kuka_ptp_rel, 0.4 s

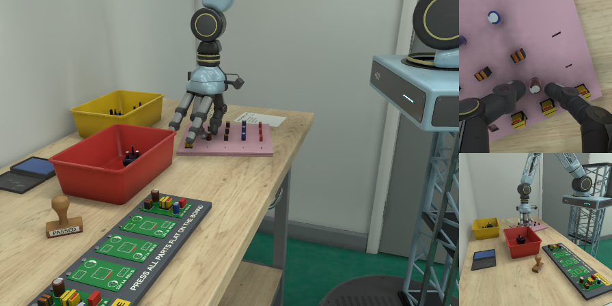R joints 25 37 11 121 -10 22 -65, 593 -130 42, 2 5 -100, 51 86 5, 25, tips 0 -25 176, 30 122 159, 0 23 178, -30 125 157. Torso joints 563. Camera 507 962 431, 2 -92 -39, -100 -2 0

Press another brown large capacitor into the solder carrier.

PTP_REL {A1 -0.06, A2 0.25, A3 -0.08, A4 -0.05, A5 -0.06, A6 -0.20, A7 0.04}
GRIP(14.8)
SET_thumb({thumb_x 0.0, thumb_y 5.1, thumb_z -0.1})
SET_middle({middle_x 0.0, middle_y -5.0, middle_z -0.1})
